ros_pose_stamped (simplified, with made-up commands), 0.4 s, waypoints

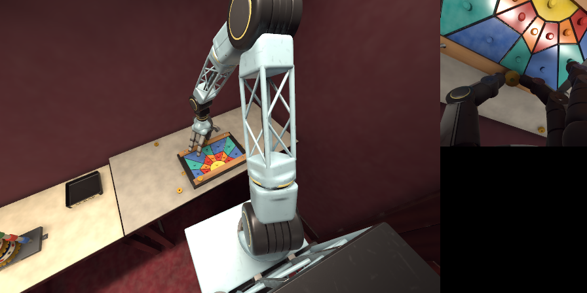R 627 2 956, -1 1 -100, -55 84 1, 22, tips 0 -26 175, 30 98 175, 0 19 177, -30 98 176. Base. Head -24 52. Camera 9 173 1706, 57 -25 -79, -40 -92 0
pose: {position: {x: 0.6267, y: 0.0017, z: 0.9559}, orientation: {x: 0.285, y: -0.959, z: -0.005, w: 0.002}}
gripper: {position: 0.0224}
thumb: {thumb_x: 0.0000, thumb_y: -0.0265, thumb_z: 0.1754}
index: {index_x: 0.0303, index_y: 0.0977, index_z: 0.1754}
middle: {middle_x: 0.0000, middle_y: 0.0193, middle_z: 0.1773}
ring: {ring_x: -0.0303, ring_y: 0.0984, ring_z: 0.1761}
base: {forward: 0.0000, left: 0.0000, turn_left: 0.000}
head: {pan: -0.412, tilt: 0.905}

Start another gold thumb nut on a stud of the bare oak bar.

pose: {position: {x: 0.6481, y: -0.0714, z: 0.9593}, orientation: {x: 0.582, y: -0.813, z: -0.004, w: 0.005}}
gripper: {position: 0.0086}
thumb: {thumb_x: 0.0000, thumb_y: -0.0089, thumb_z: 0.1691}
index: {index_x: 0.0303, index_y: 0.0950, index_z: 0.1766}
middle: {middle_x: 0.0000, middle_y: -0.0074, middle_z: 0.1649}
ring: {ring_x: -0.0303, ring_y: 0.1083, ring_z: 0.1705}
base: {forward: 0.0002, left: 0.0000, turn_left: 0.000}
